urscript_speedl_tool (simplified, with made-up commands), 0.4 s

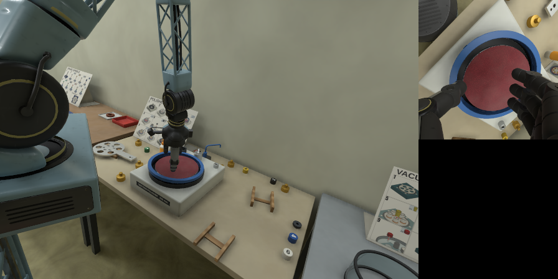R -95 443 756, -5 96 26, -18 -27 95, 77, tips 0 -51 176, 30 49 178, 0 49 178, -30 49 178. Base. Camera 630, 5 41 91, 99 -13 0

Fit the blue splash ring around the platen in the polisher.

speedl(in_tool([0.117, 0.082, 0.024, 0.06, -0.17, 0.62]), a=5)
rq_move(121)
set_thumb([0.000, 0.000, 0.000])
set_index([0.000, 0.000, 0.000])
set_middle([0.000, 0.000, 0.000])
set_ring([0.000, 0.000, 0.000])
set_base([0.000, 0.000, 0.000])
